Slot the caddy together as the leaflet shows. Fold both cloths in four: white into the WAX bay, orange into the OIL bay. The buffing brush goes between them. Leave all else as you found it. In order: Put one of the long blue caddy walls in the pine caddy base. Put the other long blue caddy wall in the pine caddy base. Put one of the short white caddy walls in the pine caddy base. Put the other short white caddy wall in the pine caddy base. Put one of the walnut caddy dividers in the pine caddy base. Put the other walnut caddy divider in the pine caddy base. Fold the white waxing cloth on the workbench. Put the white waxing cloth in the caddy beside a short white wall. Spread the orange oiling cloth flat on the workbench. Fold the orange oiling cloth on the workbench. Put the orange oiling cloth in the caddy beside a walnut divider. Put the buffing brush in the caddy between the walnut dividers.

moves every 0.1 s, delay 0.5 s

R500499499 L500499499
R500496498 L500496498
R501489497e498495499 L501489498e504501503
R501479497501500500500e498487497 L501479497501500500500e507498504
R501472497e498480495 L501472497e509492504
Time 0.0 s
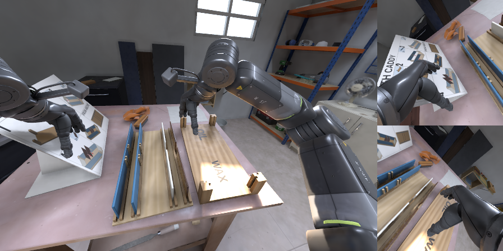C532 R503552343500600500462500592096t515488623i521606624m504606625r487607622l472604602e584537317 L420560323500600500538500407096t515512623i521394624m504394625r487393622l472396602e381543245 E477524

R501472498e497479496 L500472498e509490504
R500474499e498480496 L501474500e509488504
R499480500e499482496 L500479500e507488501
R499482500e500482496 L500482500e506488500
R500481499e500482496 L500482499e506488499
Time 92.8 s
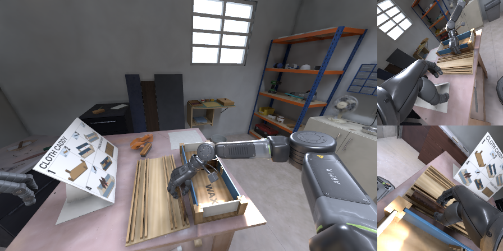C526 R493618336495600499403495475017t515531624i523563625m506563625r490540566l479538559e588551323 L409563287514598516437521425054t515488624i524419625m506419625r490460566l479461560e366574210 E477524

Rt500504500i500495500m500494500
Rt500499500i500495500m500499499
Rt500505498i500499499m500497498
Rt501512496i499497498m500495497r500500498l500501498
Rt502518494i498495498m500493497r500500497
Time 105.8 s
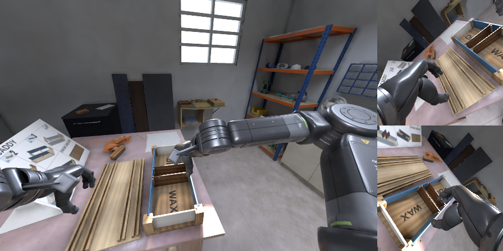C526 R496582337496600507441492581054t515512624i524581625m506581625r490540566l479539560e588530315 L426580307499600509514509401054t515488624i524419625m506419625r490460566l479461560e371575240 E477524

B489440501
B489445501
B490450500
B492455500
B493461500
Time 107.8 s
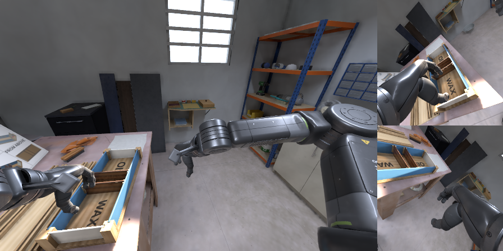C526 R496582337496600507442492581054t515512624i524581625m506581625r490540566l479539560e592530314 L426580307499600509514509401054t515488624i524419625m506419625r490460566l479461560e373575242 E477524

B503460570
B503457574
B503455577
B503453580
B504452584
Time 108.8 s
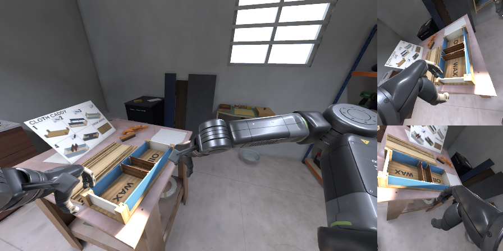C526 R496582337496600507442492581054t515512624i524581625m506581625r490540566l479539560e592530312 L426580307499600509514509401054t515488624i524419625m506419625r490460566l479461560e372575244 E477524

B504450587
B504451585
B504453581
B503453580
B503456576
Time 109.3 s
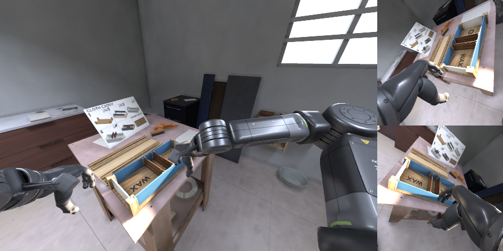C526 R496582337496600507442492581054t515512624i524581625m506581625r490540566l479539560e592530312 L426580307499600509514509401054t515488624i524419625m506419625r490460566l479461560e372575244 E477524

B503457573
B503461568
B502463564
B502467558
B501469552
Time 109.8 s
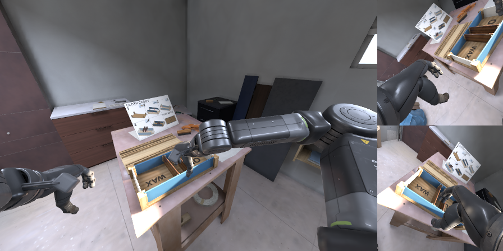C526 R496583337496600507442492581054t515512624i524581625m506581625r490540566l479539560e592530312 L426580307499600509514509401054t515488624i524419625m506419625r490460566l479461560e372575244 E477524

B501473546
B501477540
B501480534
B500484527
B500489519
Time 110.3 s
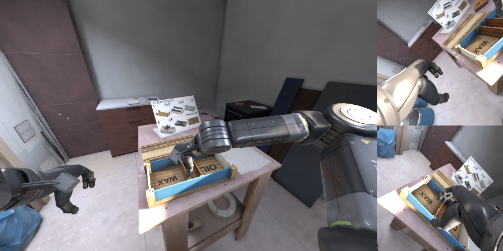C526 R495583337496600506442492581054t515512624i524581625m506581625r490540566l479539560e591530313 L426580307499600509514509401054t515488624i524419625m506419625r490460566l479461560e372575243 E477524

B500493512
B500497505
B500496501
B501492498
B502484497
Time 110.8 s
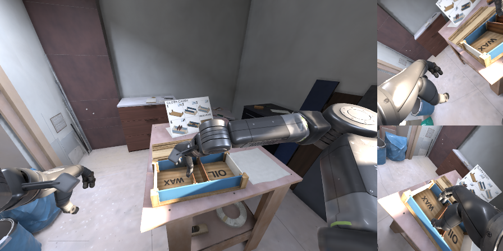C526 R495583337496600506442492581054t515512624i524581625m506581625r490540566l479539560e591530314 L426580307499600509514509401054t515488624i524419625m506419625r490460566l479461560e373575241 E477524

B503477496
B503470496
B503464494
B504458493
B505453492
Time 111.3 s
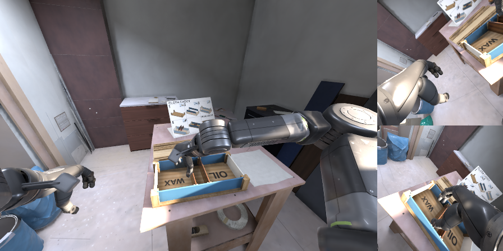C526 R496582337496600507441492581054t515512624i524581625m506581625r490540566l479539560e592530316 L426580307499600509514509401054t515488624i524419625m506419625r490460566l479461560e374575241 E477524

B506448492
B506444491
B506440490
B506436489
B506434489
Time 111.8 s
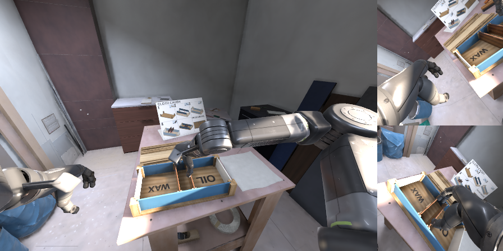C526 R496582337496600507442492581054t515512624i524581625m506581625r490540566l479539560e590530315 L426580307499600509514509401054t515488624i524419625m506419625r490460566l479461560e372575240 E477524

B506432489
B506432489
B507430488
B507431488
B507433489
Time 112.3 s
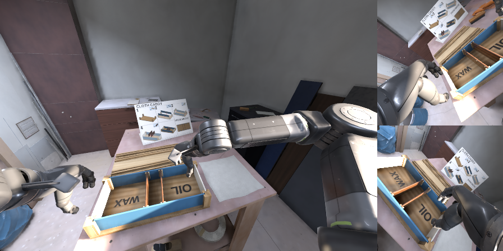C526 R496583337496600507442492581054t515512624i524581625m506581625r490540566l479539560e588530314 L426580307499600509514509401054t515488624i524419625m506419625r490460566l479461560e371575239 E477524

B507433489
B506436490
B506439490
B506443490
B505448491
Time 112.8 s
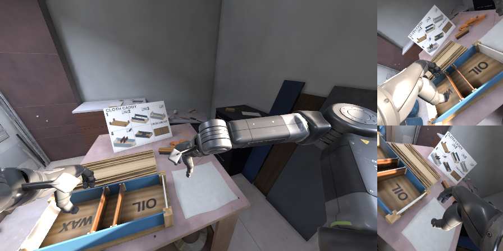C526 R495583337496600506442492581054t515512624i524581625m506581625r490540566l479539560e591530315 L426580307499600509514509401054t515488624i524419625m506419625r490460566l479461560e374575241 E477524

B504454492
B504458493
B504464494
B503470495
B503476496
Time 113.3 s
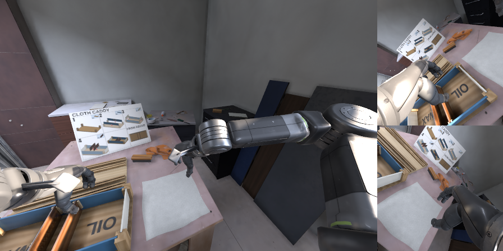C526 R495583337495600506442492581054t515512624i524581625m506581625r490540566l479539560e588530314 L426580307499600509514509401054t515488624i524419625m506419625r490460566l479461560e371575239 E477524

B502484497
B501491499
hold
hold
hold
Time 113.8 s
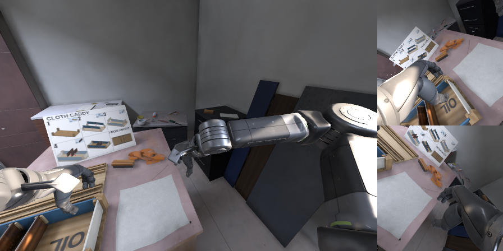C526 R495583337496600506441492581054t515512624i524581625m506581625r490540566l479539560e589530315 L426580307499600509514509401054t515488624i524419625m506419625r490460566l479461560e372575239 E477524

hold
hold
E505502
E525511
E557524
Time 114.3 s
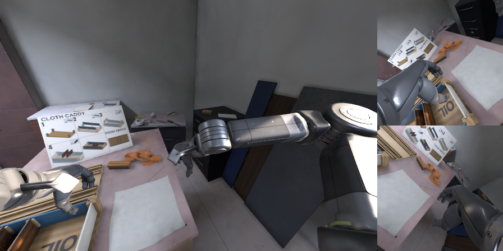C526 R495582337496600507441492581054t515512624i524581625m506581625r490540566l479539560e591530316 L426580307499600509514509401054t515488624i524419625m506419625r490460566l479461560e374575241 E477524

E592539
E618550
E631556
E627554
E606546
